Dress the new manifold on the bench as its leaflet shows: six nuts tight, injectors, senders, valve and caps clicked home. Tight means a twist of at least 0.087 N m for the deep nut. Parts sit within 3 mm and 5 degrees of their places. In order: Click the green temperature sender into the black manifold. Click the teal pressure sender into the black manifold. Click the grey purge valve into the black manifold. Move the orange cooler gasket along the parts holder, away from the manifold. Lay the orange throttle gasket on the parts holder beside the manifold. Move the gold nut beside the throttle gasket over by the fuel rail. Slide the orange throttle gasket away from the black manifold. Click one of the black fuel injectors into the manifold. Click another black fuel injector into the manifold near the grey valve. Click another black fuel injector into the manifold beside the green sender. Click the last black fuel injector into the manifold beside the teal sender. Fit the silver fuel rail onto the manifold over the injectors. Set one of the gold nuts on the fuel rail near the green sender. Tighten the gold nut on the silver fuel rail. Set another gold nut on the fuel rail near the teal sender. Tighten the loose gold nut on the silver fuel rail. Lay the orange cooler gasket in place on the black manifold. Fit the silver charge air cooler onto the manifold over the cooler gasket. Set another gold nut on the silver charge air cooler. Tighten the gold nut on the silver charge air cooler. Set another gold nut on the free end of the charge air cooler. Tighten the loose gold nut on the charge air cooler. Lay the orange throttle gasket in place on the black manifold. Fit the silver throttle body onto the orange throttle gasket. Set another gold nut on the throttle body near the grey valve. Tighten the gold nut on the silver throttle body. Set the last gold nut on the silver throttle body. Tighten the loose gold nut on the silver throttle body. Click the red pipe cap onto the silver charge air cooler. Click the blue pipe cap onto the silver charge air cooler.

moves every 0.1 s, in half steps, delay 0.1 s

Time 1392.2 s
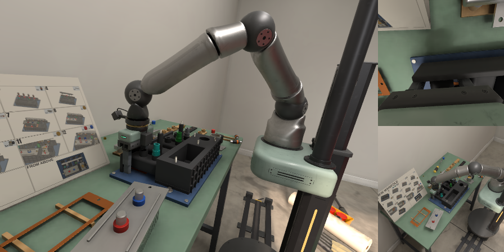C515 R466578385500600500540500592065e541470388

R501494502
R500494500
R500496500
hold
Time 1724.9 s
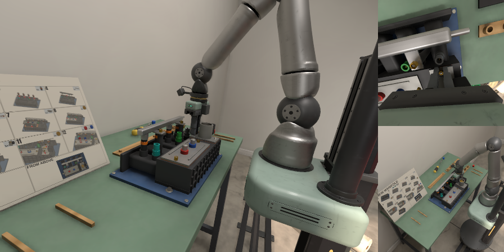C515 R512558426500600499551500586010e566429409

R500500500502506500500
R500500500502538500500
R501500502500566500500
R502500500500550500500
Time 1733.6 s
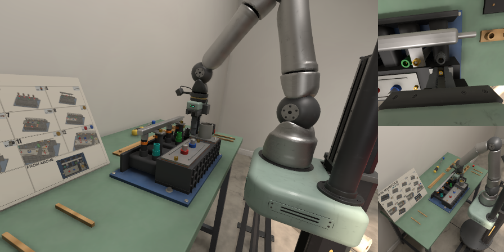C515 R512558426500600500532500595014e566429410

R500500498500416500486
R500500500500448500500
R500500500500482500500
hold
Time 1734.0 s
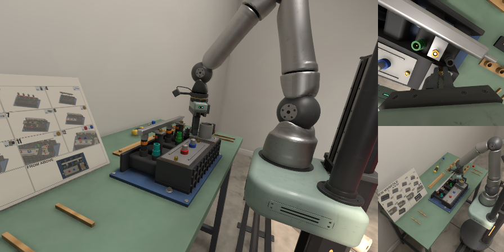C515 R512558426500600500483500599009e567429411

hold
hold
R500500502500540500500
R500500502500572500500
R500500502500554500500
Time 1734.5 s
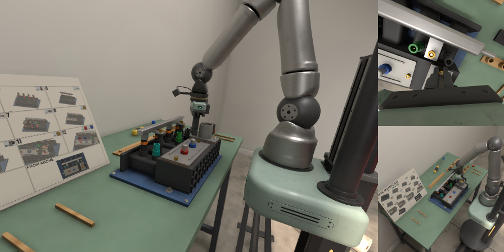C515 R512558426500600500502500600010e567429411

R500500500500520500500
hold
hold
R502500500500538500500
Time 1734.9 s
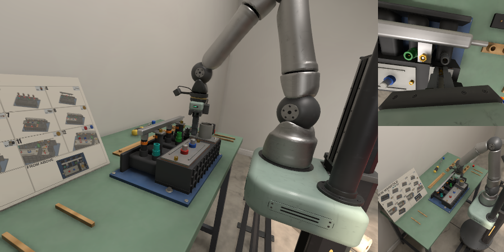C515 R512558426500600500518500598010e566429410

R501500502500572500500
R500500502500552500500
R500500502500518500500
hold
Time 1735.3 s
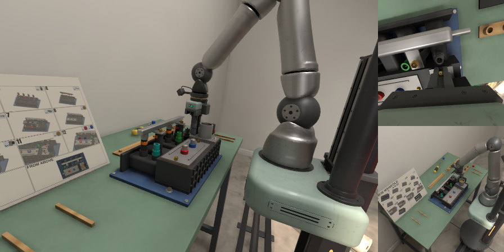C515 R512558426500600500550500587010e566428409

R500500500
R500500500500506500500
R500500500500538500500
R501500502500566500500
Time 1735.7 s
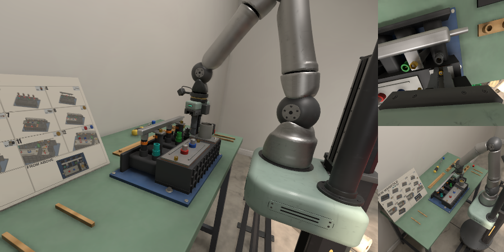C515 R512558426500600500556500583009e566428409

R502500500500548500500
R500500500500520500500
hold
hold
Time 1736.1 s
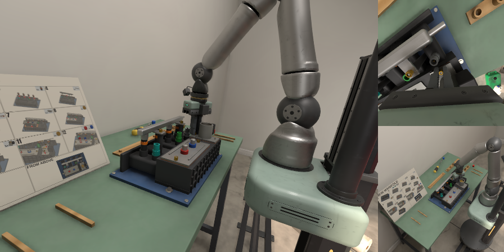C515 R512558426500600500577500564009e565428408

R500500500500500500510
R500500500500500500505
R500500500500494500500
R500500500500462500500
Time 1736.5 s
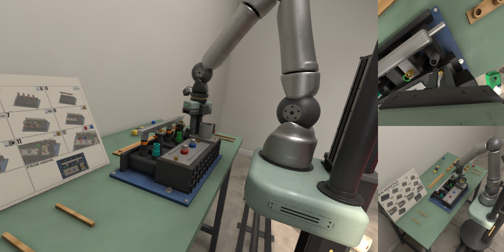C515 R512558426500600500576500565014e565428408

R499500498500428500500
R499500498500412500500
R500500498500408500500e507502516
R500502498500408500500
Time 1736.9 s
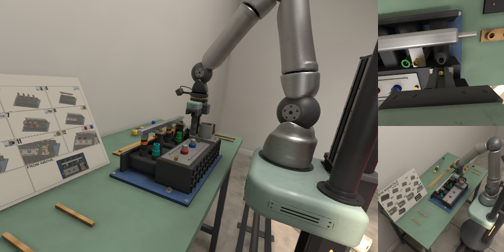C515 R512558426500600500532500595014e566428409

R500502500500414500486
R499500498500446500500
hold
R500500500500498500500
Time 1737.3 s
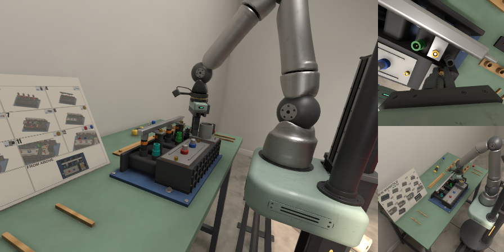C515 R512558426500600500483500599014e567429412

hold
hold
hold
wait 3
R500500500500540500500
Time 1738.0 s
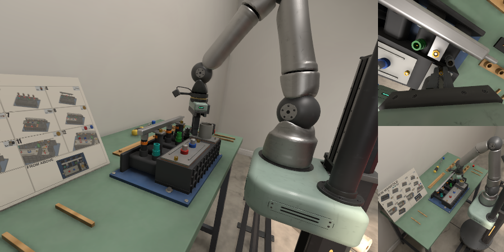C515 R512558426500600500482500598009e567429412

R500500502500572500500
R500500502500554500500
hold
hold
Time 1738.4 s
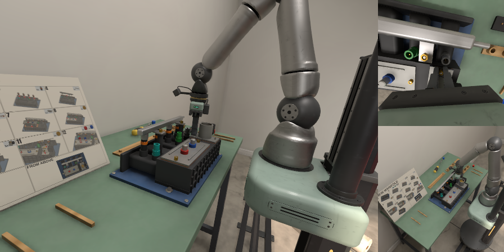C515 R512558426500600500516500599010e566429410

hold
R502500500500540500500
R501500502500572500500
R500500502500552500500
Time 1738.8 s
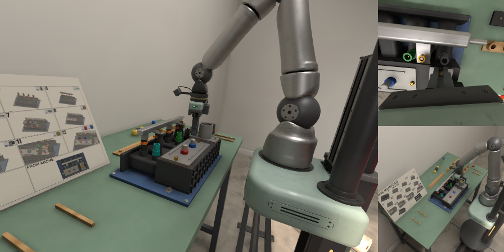C515 R512558426500600500529500596010e566429410

R500500500500518500500
R500500500
hold
R500500500500506500500
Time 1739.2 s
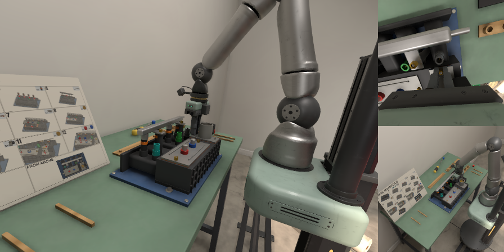C515 R512558426500600500551500586010e566428409

R502500500500538500500
R501500502500566500500
R501500502500550500500
hold
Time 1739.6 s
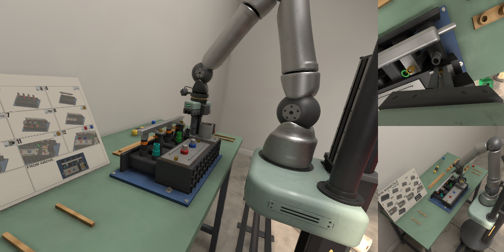C515 R512558426500600500571500570009e566428408

R500500500
hold
R500500500500500500510
R500500500500500500506
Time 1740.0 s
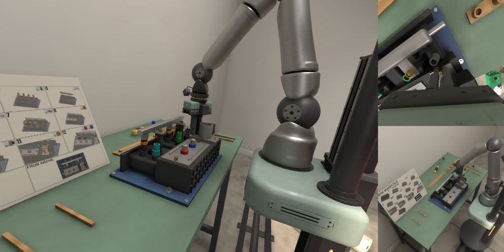C515 R512558426500600500577500564009e565428408

hold
hold
R500500500500494500500
R500500500500462500500
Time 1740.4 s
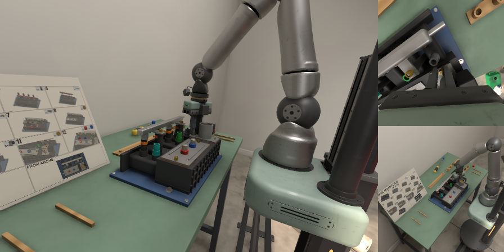C515 R512558426500600500577500564015e566428408

R498500500500428500500
R499500498500412500500
R499500498500408500500
R500500498500408500500
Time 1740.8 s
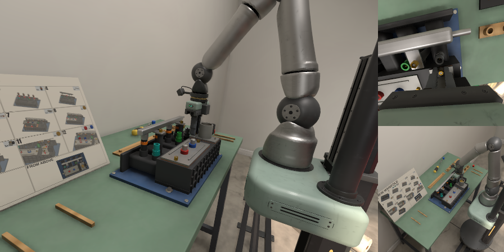C515 R512558426500600500541500591015e566428409

R500500498500414500485
R500500498500446500500
hold
hold
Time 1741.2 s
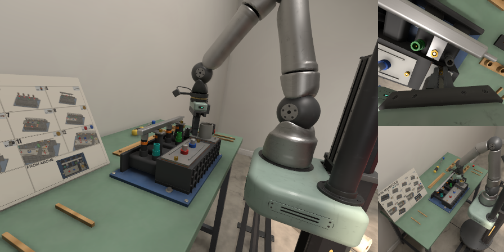C515 R512558426500600500484500599009e567429411

hold
hold
R500500500500540500500e501500502
R500500502500572500500
R501500502500554500500
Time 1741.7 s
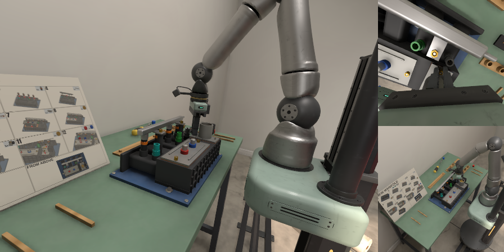C515 R512558426500600500494500600010e567429411

R500500500500520500500
hold
hold
R500500500500500500510
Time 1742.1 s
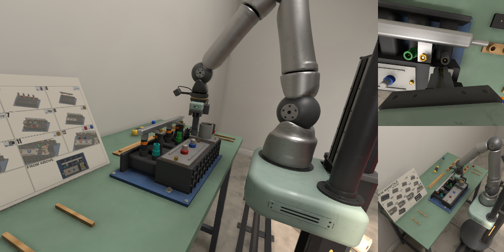C515 R512558426500600500518500598010e566429410

R500500500500500500505
hold
hold
hold
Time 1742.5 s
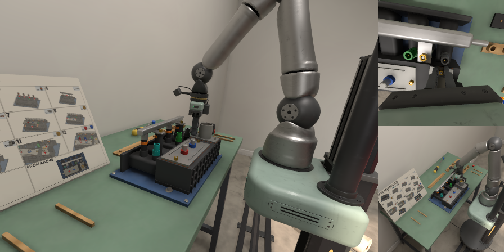C515 R512558426500600500518500598015e566429410

hold
R496476501
R489448502
R494420501
R496402501
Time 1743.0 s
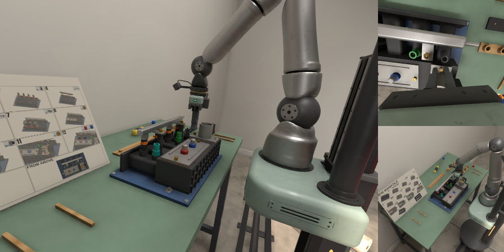C515 R511550426500600500518500598015e569427407

R500412500
R500438500
R500468500
hold
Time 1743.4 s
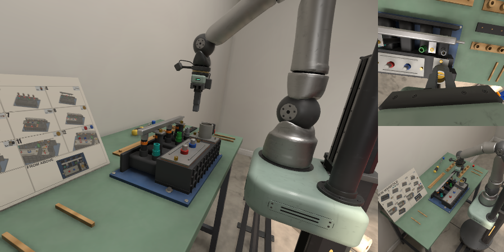C515 R511533426500600500518500598015e579425395

hold
hold
R500500500 B500499500
B500494500
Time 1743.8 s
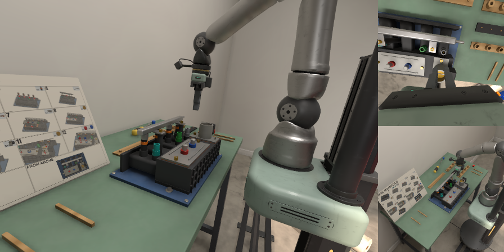C515 R511533426500600500518500598015e579425394

B500484500
B500471500
B500460500
B500451500
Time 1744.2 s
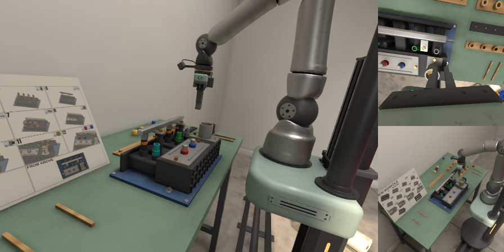C515 R514533434500600500518500598015e582425400

B500445500
B500439500
B500436500
B500436500
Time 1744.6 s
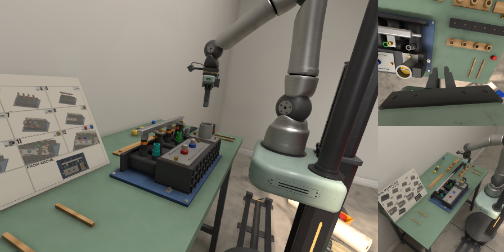C515 R524533457500600500518500598015e591425422

B500437500
B500441501
B500446501
B500454500
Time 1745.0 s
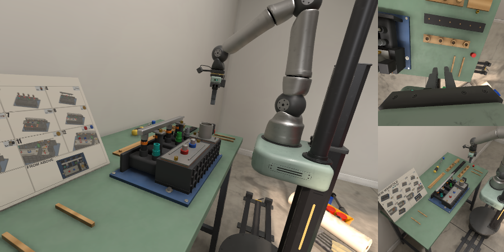C515 R535533482500600500517500598015e602425447

B500463500
B500474500
B500485500
hold
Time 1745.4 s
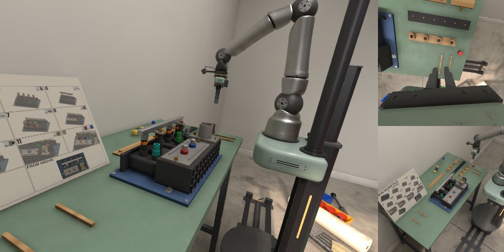C515 R541533496500600500517500598015e609425463

hold
hold
hold
hold
hold
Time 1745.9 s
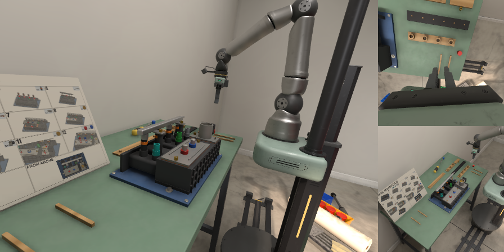C515 R541533496500600500517500598015e609425464

R482510514
R462522530500502500500
R439536549500504500500
R427546559500506498503
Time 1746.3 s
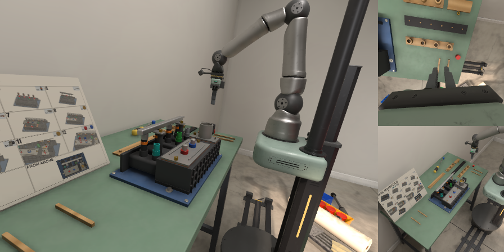C515 R535536501500600500518500598015e605426470

R419556565500506498500
R419560567500508500500
R423564564502508500500
R426570561502508500500
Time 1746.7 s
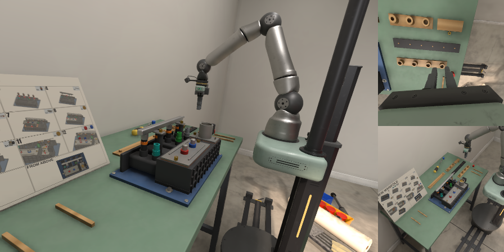C515 R518549515502600500524500597018e588434491

R433578556502506500500
R443582548502506500500
R464570531
R482550514502502500500
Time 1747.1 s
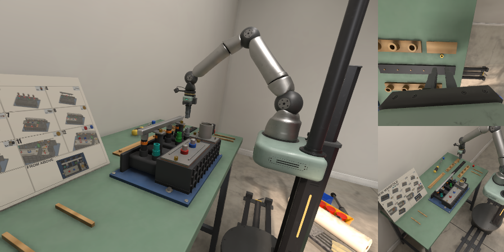C515 R504566526503600500528499596018e571448504

R494526507
hold
hold
hold
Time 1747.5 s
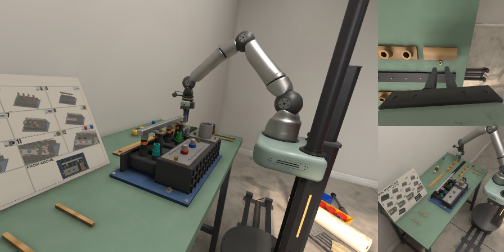C515 R503571527502600501529498596018e567452507

hold
hold
R500500498
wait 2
R500498500
hold
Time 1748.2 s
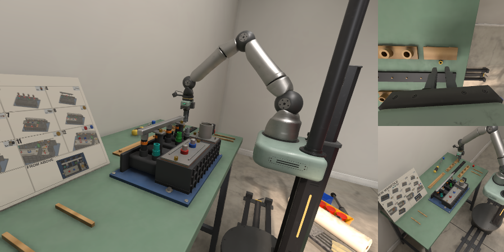C515 R503571527502600501529498596018e567452506

hold
R498514500498502501500
R498528500497504503500
R500534502499504504500
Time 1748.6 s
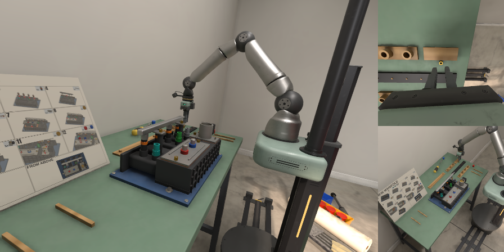C515 R503572527501600500530500596018e567453507

R500534500500504502500
R500532500
R500524500
R500514500
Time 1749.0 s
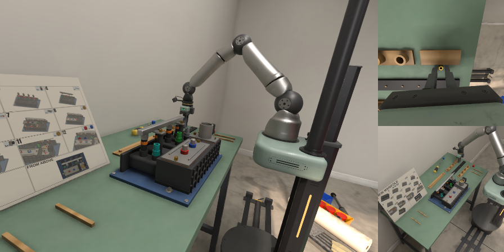C515 R503580527500600500532500595018e564456509

R500504500
hold
R500498500500500500482
hold
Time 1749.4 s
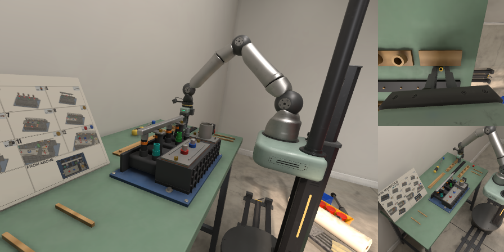C515 R503581527500600500532500595017e563457509

hold
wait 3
R495476503
R488446506
R479414510e527472492
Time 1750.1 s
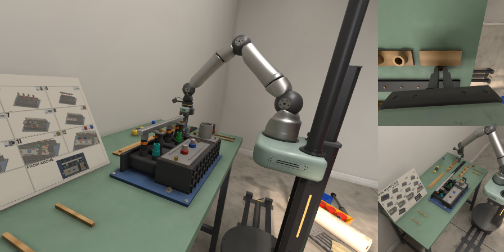C515 R502579527500600500532500595009e564456509

R471394512
R470382507
R472378498
R476376490
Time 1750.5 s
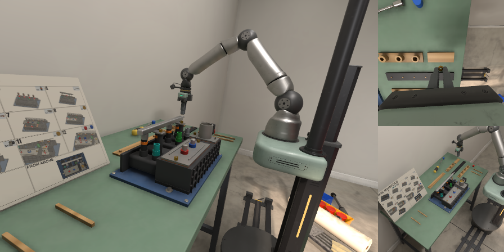C515 R497557529500600500532500595009e569449505

R479376485
R483376477
R487378468
R491382459500502500500
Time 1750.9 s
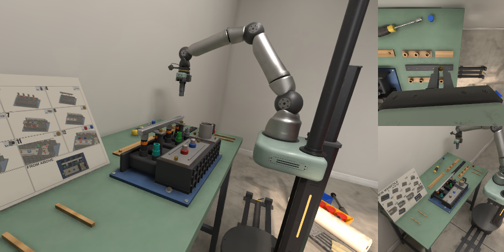C515 R492529526500600500532500595009e574443498

R493384451
R497388442500502500500
R501394434e515484471
R506400423498502500500
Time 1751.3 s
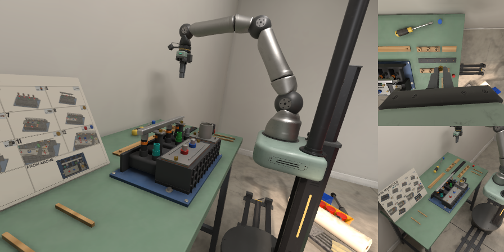C515 R491503515500600500533500594009e578438490

R507408415
R510418404500502498500
R516430397500502498500
R521442392
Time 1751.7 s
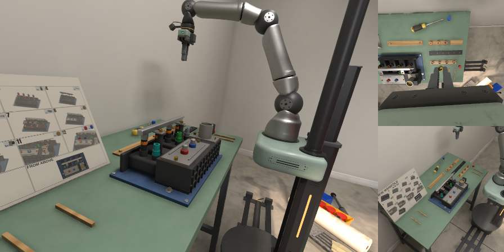C515 R492483496500600500534500594009e581434482

R524452387500502500500
R528468381
R531482378498502500500
R536496379
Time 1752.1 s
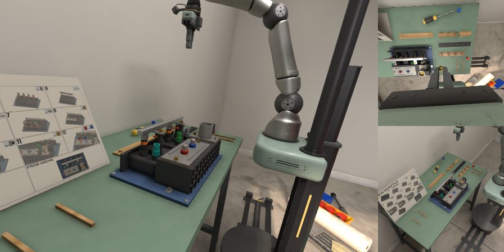C515 R498472472500600500535500593009e586430473

R540510382
R543524385500502500500
R545536387
R547552394
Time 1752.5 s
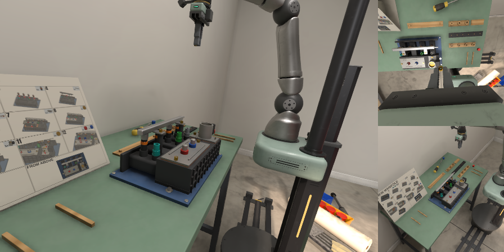C515 R506474445500600500537500593009e594427465

R549564405498502500500
R548576417
R548588425500502500500
R545600439
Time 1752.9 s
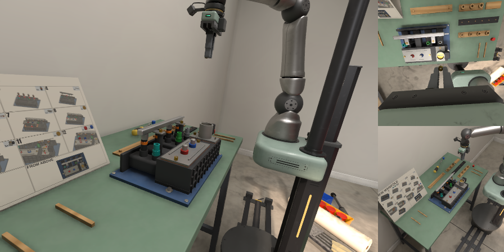C515 R517488424501600500538500593009e600426460

R540608452
R536616467498502500500
R534620479
R529620492
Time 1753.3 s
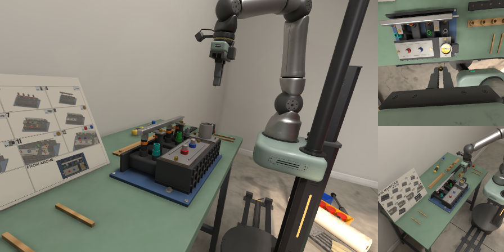C515 R526512413501600500539500592009e599426458

R524622502
R520620513e444514510
R516614520e440516511
R511590521e449516507
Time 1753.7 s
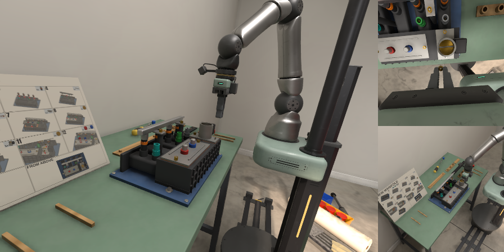C515 R532539413501600500539500592009e590428459

R508560516
R506530512
hold
hold
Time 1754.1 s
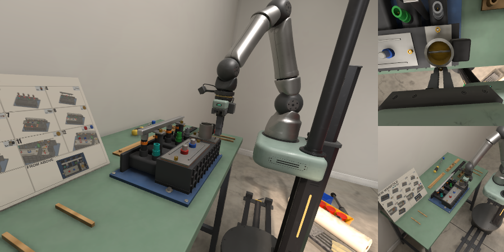C515 R534553417501600499539500592009e582431460

hold
R498508500
R498516500500500502500
R500518500
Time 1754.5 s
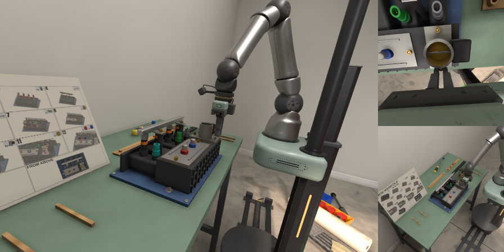C515 R534554417500600499539500592009e581431460

R500514500
hold
hold
R499502498500532500500
